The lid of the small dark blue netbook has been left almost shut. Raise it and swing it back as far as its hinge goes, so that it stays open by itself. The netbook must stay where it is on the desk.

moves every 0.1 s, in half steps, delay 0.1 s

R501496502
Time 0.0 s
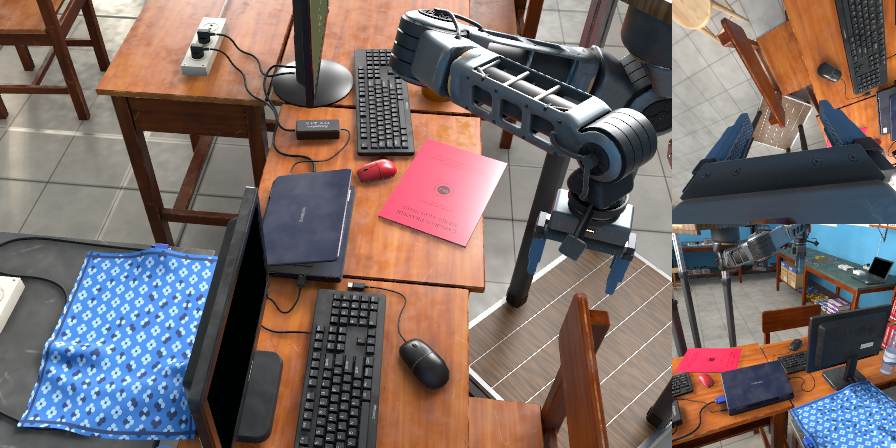C548 R579693399501600497407502536094e532651477

R499500507500502500500
R493506514501504502500
R481516529500508504500
R469528546501514506500e493510554
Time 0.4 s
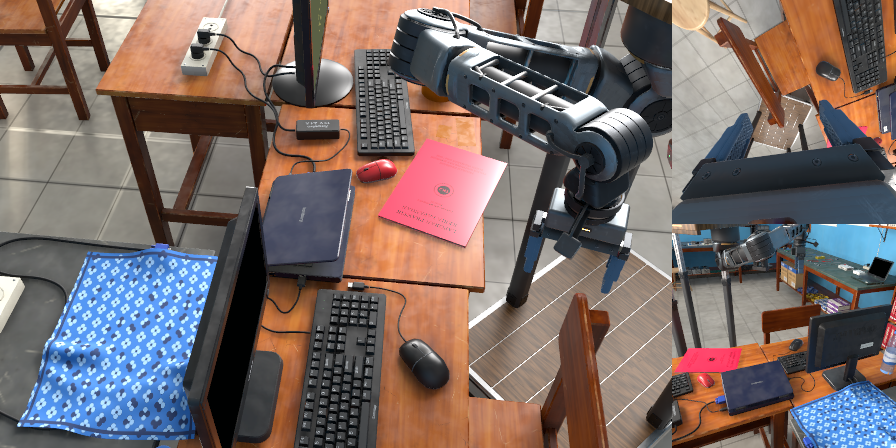C548 R577695402500600497408501539094e531652480

R457538563500520509500e495512573
R450546573501522511500e497516586
R446550577501524511500e499524591
R445548575502526513500e503522590
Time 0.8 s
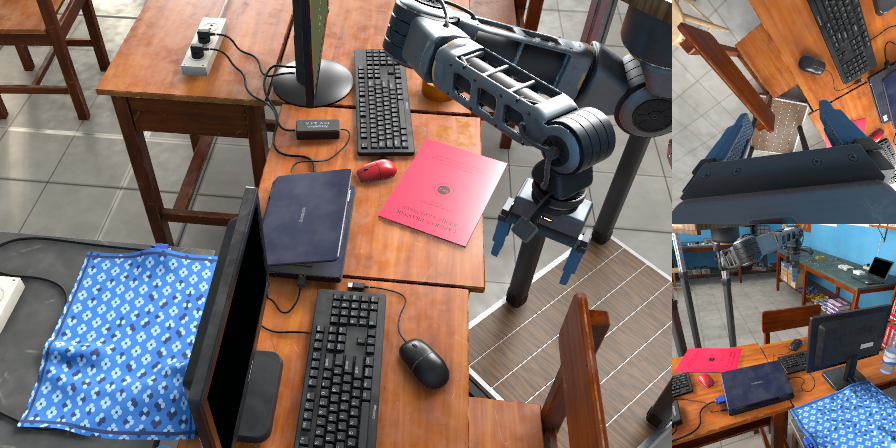C548 R567705417493600498415495553094e531656498

R443550576500528513500e508524591
R443550576500528513500e514522589
R443550576498528514500e518526589
R445548575498528514500e522528587
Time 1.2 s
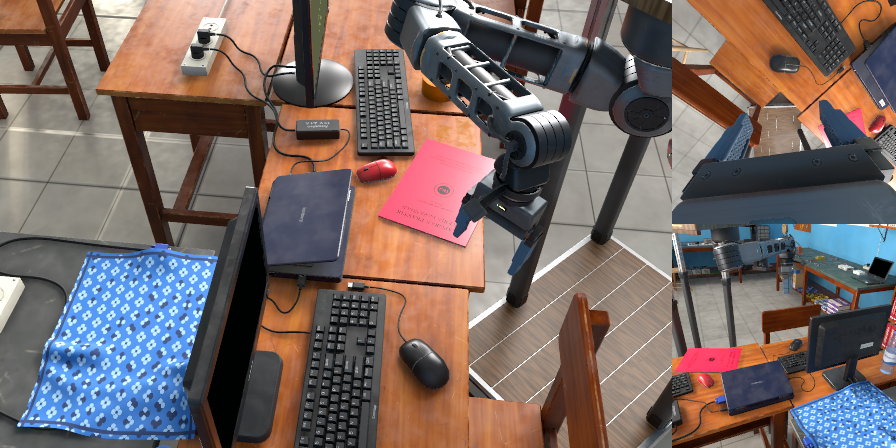C548 R554717433483599500429488569094e533661517

R445550575499528516500e525526584
R445552575497530517500e529530579
R445550575495530518500e534534579
R448550576495530518500e537532578
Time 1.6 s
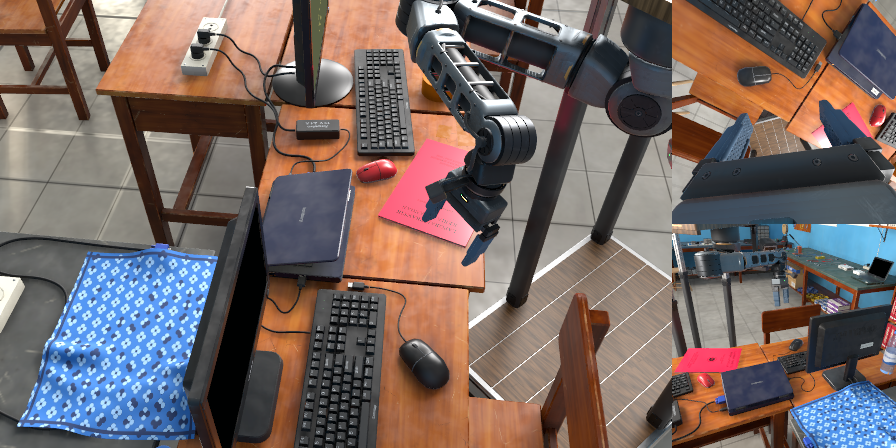C548 R542729449472596503447483583094e540668535

R448550576494530516500
R449550578493530519500
R452550581492530520500
R455552582490530520500
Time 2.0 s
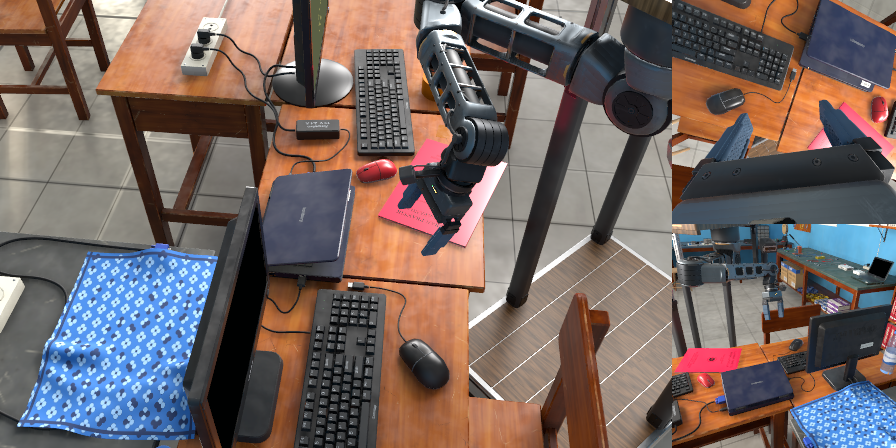C548 R531740465461592505469482594094e550676552

R457552582490530520500
R463550584489528519500
R466550587489526519500
R471548587489524519500
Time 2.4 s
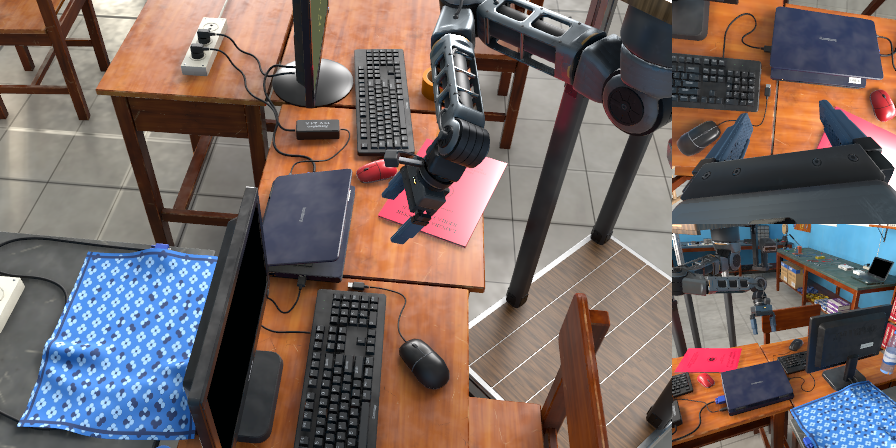C548 R522752483450587507492488599094e566687567

R476546589488522517500
R478544588488520517500
R483540581489516514500
R490532567492512511500
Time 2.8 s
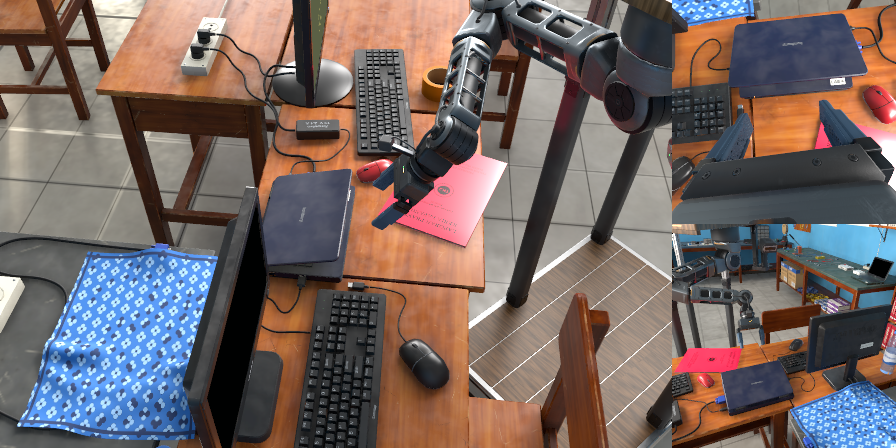C548 R517762501442581507507496600094e585696578

R495520549495508509500
R497512530496506506500
R499504516
hold
